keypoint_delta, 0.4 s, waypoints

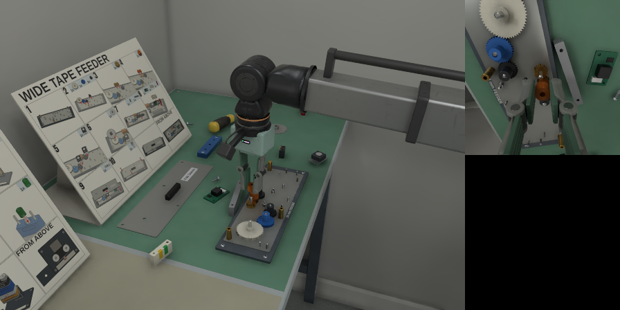R 39 496 744, 0 100 0, -85 0 52, 16. Base. Camera 561, 0 50 87, 100 0 0

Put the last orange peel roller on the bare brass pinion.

R498504493495500504505500496
